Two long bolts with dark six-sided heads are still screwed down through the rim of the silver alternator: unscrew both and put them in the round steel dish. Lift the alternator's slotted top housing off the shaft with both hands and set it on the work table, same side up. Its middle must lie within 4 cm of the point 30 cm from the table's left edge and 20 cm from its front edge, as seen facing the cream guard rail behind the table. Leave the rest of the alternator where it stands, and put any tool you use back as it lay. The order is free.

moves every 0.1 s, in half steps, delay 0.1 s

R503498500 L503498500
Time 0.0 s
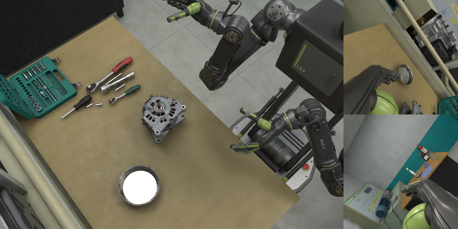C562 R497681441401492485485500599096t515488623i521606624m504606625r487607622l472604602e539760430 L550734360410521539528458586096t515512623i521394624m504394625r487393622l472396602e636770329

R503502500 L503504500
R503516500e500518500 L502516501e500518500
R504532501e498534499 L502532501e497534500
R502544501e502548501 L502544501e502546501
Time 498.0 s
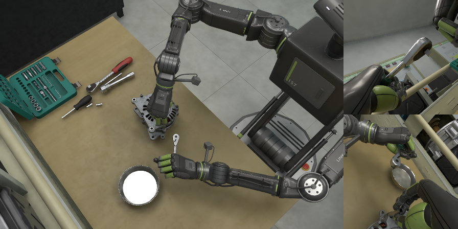C562 R492769389500600501483501401002t515538624i524556625m506555625r490541557l478541552e518727483 L482764342406534498534594492000t526433606i521456562m505460564r490464559l482467550e607755319

R500498500502402501500
R500500500503394500500
R501500498503392500500m500497498r500502499
R504498498502392501500
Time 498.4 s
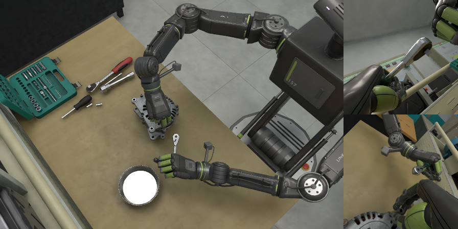C562 R491769389500600501554501416002t515538624i524556625m506554624r490542556l478542551e514730467 L482764341406534498534594492000t526433606i521456562m505460564r490464559l482467550e607755319

R503498500502394501500e492486383
R503498500502410501500
R503498500503450503500
R503498503503484503500
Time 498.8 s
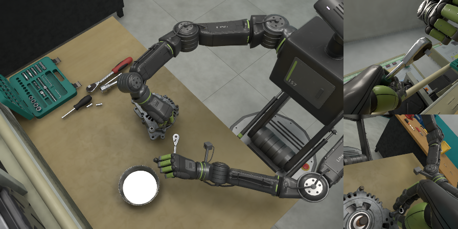C562 R491768389501600499595499470002t515538623i524556625m506555624r490543556l478542551e513727448 L482764341406534498534594492000t526433606i521456562m505460564r490464559l482467550e607755319

hold
hold
Rt501507498m500497499
Rt501505499i499496499m500498500
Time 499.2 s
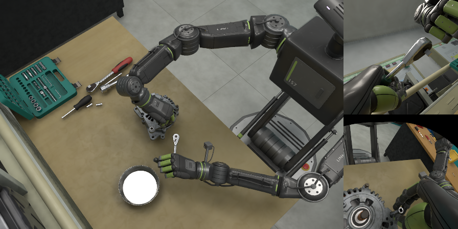C562 R491768389500600500596500472002t515538623i524556625m506555624r490543556l478542551e513727448 L482764342406534498534594492000t526433606i521456562m505460564r490464559l482467550e607755319

Rt501504499i499497499
R503498500500504500500t500502500i499499500m500499500
R503496500500510500500t500500499i500501500m500500499
R504496501500540500500t500498500i500503500m500503500
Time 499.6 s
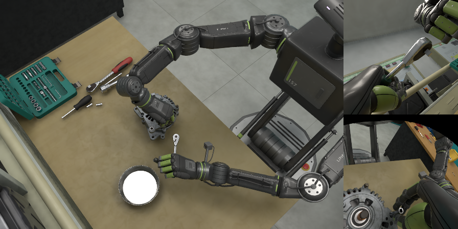C562 R491768389500600500595500470003t515537624i524556625m506555625r490543556l478542551e513727449 L482764341406534498534594492000t526433606i521456562m505460564r490464559l482467550e607755319

R504498501499578502500t500496500i500505500m500505500e497508586
R503498503497600500500t500493500i500507500m500508500r500498504l501498502
R503496503497606500500m500506500r500499503l500499502
R504494501496606499500r500498507l500499504e517494599
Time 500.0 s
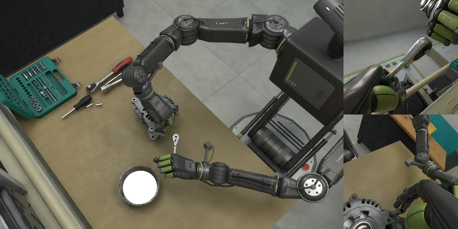C562 R491769390499600501564501423015t515532624i524563625m506562625r490542558l478541552e514729469 L482764342406534498534594492000t526433606i521456562m505460564r490464559l482467550e607755319

R506494499496602499500r500500504l500499503
R507494498496596499500t501499501r500500504l501498505
R507496498497590500500r500500502
R507496498497586500500r500500502l501499503
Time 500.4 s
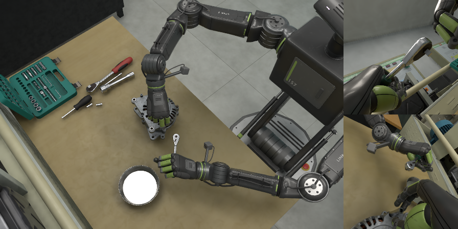C562 R492768389500600501495501400020t515529624i524564625m506564625r490542563l478539557e518726483 L482764341406534498534594492000t526433606i521456562m505460564r490464559l482467550e607755319

R506496499497586500500
R503496500497586500500r500499501l500500501
R504498498498592499500r500499501
R504498498498598499500
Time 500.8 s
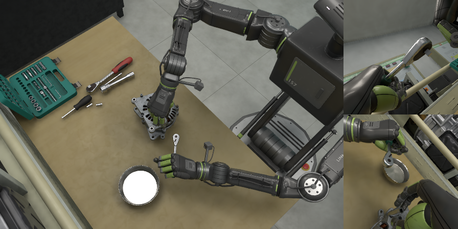C562 R492769390500600501436501423020t515529625i524564625m506564625r490541565l479539559e518725483 L482764342406534498534594492000t526433606i521456562m505460564r490464559l482467550e607755319

R503498497498602499500r500500501
R501498498498606499500r500500501
R501498498500606500500e482490405
R501498498501604498500e488484405
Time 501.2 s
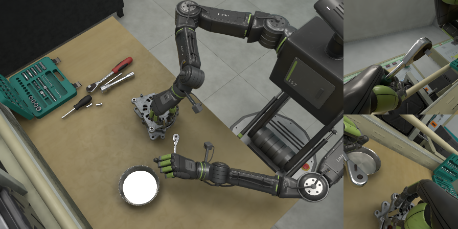C562 R492769389500600499401500488020t515529625i524564625m506564625r490540566l478539559e514724467 L482764341406534498534594492000t526433606i521456562m505460564r490464559l482467550e607755319

R503498500501576498500
R504498501503534500500
hold
hold
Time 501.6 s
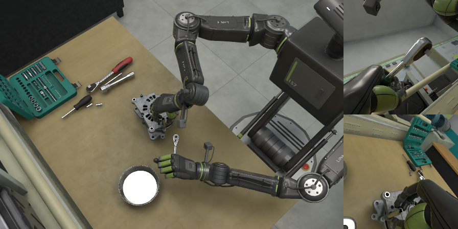C562 R492769389500600500405500531020t515529625i524564625m506564625r490540566l479539559e513723458 L482764341406534498534594492000t526433606i521456562m505460564r490464559l482467550e607755319

R503496500500500500500t500503500i500498500m500499501
Rt500506500i500495500m500496501
Rt500506500
Rt500506500i500495500m500494500
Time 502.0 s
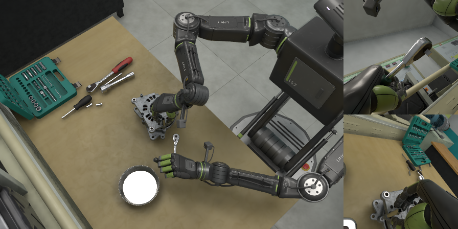C562 R492768389500600500405500531014t515533625i524561625m506562626r490540566l479539559e513723458 L482764342406534498534594492000t526433606i521456562m505460564r490464559l482467550e607755319

Rt500503499i499498500m500498499
Rt500502500i500499500m500498500
R503498500t500503499i500498499m500498499
Rt500507498i500496499m500496499r500500498l500501499
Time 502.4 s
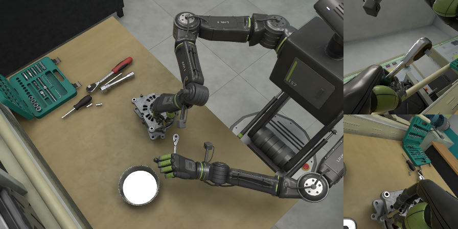C562 R492768389500600500405500531007t515536625i524559626m506558625r490540566l479539559e513723458 L482764342406534498534594492000t526433606i521456562m505460564r490464559l482467550e607755319

Rt500505498i499497499m500498499r500500497l501500497
R503498500502468501500l501500497e502494530
R503496500502426501500t500505499i499497499m500498499r500500497l501500498
R503496503502400501500t501506498i499496499r500500497l500500498
